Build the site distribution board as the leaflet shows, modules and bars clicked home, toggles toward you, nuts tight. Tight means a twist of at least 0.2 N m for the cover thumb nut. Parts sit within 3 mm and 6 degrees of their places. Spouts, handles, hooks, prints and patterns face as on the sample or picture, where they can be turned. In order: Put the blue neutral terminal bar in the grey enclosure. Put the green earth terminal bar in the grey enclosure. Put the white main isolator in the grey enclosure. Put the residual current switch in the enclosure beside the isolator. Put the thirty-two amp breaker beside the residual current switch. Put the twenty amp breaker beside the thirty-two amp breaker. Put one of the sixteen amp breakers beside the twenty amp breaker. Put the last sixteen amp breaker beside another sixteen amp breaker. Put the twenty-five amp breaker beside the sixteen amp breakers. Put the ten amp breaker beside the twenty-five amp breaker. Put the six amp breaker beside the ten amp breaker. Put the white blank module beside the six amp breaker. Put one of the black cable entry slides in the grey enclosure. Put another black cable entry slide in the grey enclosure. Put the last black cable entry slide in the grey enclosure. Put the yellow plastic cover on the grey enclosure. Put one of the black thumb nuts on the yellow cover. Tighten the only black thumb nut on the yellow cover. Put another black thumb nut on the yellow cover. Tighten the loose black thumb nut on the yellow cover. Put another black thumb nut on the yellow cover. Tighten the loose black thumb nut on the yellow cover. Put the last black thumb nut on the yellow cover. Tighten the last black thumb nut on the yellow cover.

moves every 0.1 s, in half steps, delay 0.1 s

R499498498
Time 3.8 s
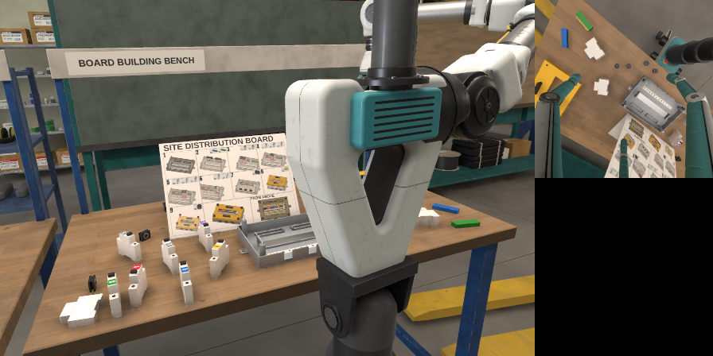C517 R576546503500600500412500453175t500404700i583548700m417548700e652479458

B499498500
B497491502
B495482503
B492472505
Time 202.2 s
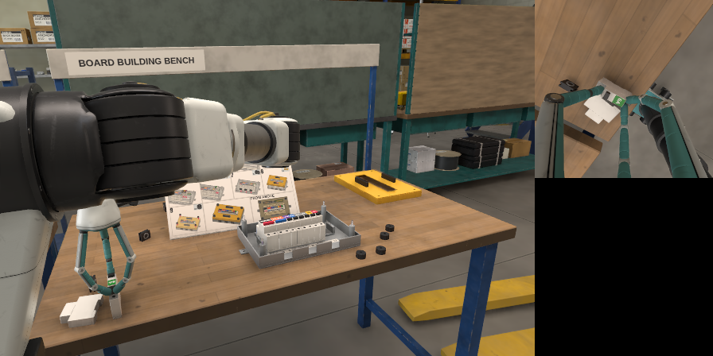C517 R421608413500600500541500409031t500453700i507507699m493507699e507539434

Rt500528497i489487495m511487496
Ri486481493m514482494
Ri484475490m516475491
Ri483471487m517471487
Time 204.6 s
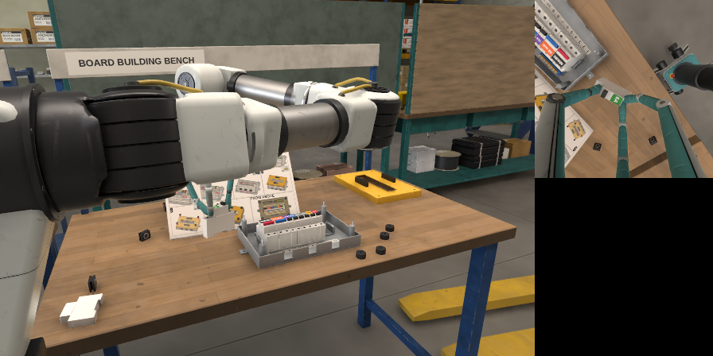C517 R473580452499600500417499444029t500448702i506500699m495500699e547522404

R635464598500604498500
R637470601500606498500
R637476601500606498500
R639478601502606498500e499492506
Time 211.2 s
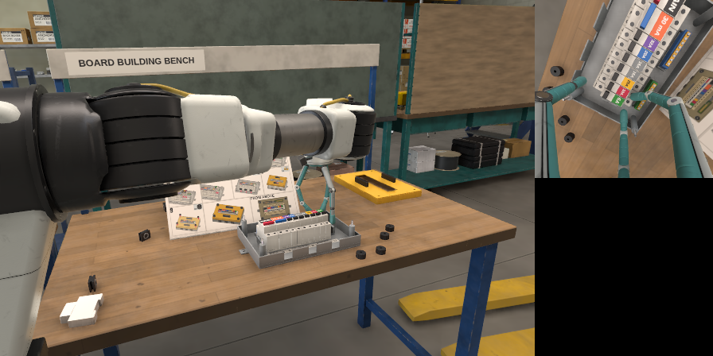C517 R539607502500600495466505594078t500414697i521512699m478513699e537530415

Rt500513502i498499501
Rt500507501m502499500
Rt500503500
Rt500502500
hold
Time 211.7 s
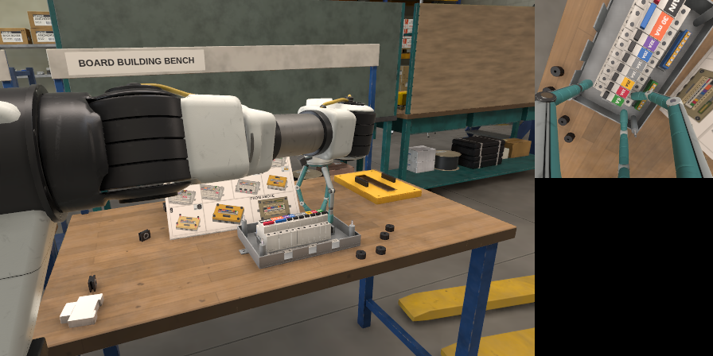C517 R539607502500600495466505594065t500428699i520511700m481511699e537530415

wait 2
R499484496
R499466496
R495436495500498500500
R491412492500492498500
R476402486500476498500
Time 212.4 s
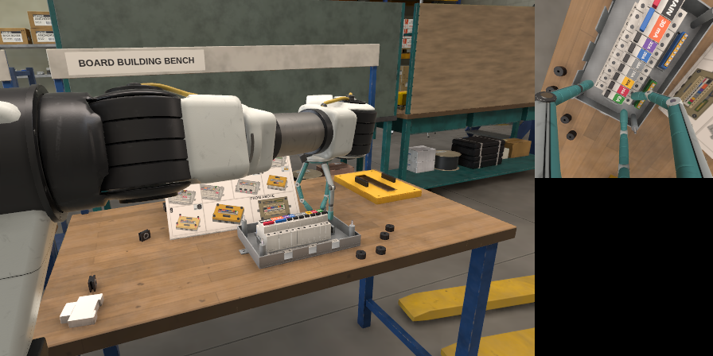C517 R539602502500600495465505594065t500428699i520511700m481511699e538527414

R462408475500456498500
R439434463501430496500
R421460452499408494500e522488477
R406482445497392493500e523490473
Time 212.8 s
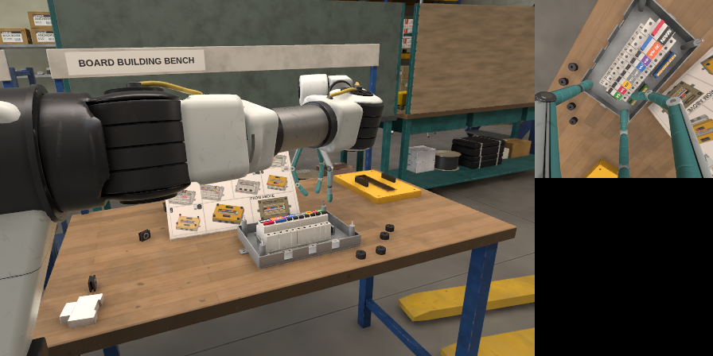C517 R533589498503600496443505582065t500428699i520511700m481511699e541524411

R399494440495384493500
R395502437493380493500
R395504437489378492500
R395504437487378492500
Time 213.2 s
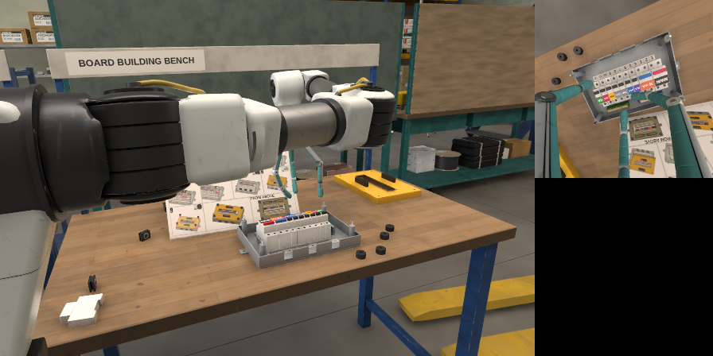C517 R518588490510600498406510533065t500428699i520511700m481511699e544523408

R395504439485380491500
R395504439485380491500
R395506437483380491500
R395510437481380491500
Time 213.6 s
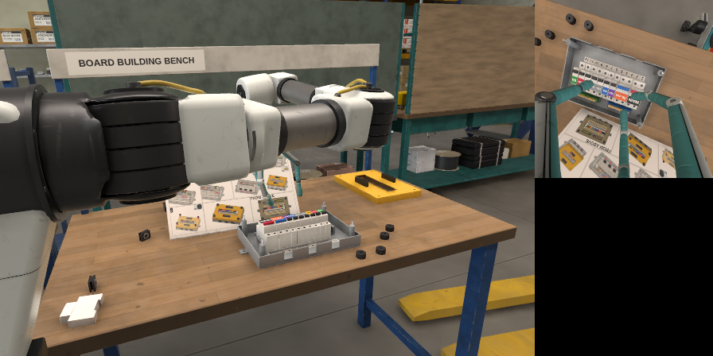C517 R502589481516599499406515468065t500428699i520511700m481511699e543524409

R395512437480380488500
R395514439478380488500e468504535
R395516439476380488500
R395516439474382487500
